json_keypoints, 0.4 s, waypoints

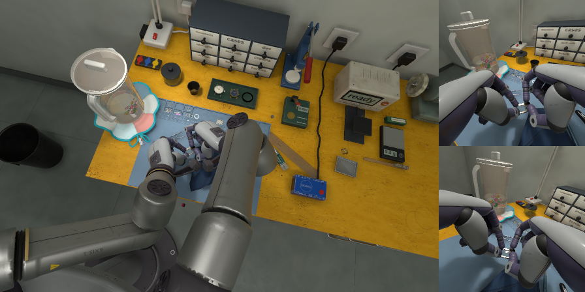R 535 -284 55, -24 36 -90, 84 55 0, 0, tips 17 39 114, 24 61 114, 6 32 79, -11 28 70. L 515 -259 62, 30 -34 -89, -67 -74 7, 0, tips 18 -42 136, 23 -58 137, 6 -32 81, -11 -28 71. Camera 355 -356 698, 30 -1 -95, 19 -98 7
{"right": {"points": [564.0, -328.1, 162.9, 526.5, -289.9, 55.0, 543.2, -278.9, 54.9], "thumb": [16.8, 38.8, 114.2], "index": [24.0, 60.9, 113.5], "middle": [5.5, 32.2, 78.7], "ring": [-11.0, 27.9, 70.3]}, "left": {"points": [479.9, -217.3, 168.7, 508.7, -266.0, 62.4, 522.0, -251.1, 61.1], "thumb": [17.5, -41.5, 136.2], "index": [23.1, -58.3, 137.0], "middle": [5.5, -32.1, 81.0], "ring": [-11.0, -27.8, 70.8]}}

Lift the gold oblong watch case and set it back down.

{"right": {"points": [557.0, -317.7, 153.2, 519.3, -279.7, 45.3, 536.4, -268.4, 45.2], "thumb": [17.7, 45.6, 110.3], "index": [23.1, 54.7, 109.1], "middle": [5.5, 32.4, 78.5], "ring": [-10.9, 27.7, 70.6]}, "left": {"points": [479.9, -217.2, 168.8, 508.7, -265.9, 62.5, 522.0, -251.1, 61.2], "thumb": [17.6, -46.1, 134.8], "index": [23.0, -54.1, 135.9], "middle": [5.5, -31.7, 80.0], "ring": [-10.9, -28.5, 71.4]}}
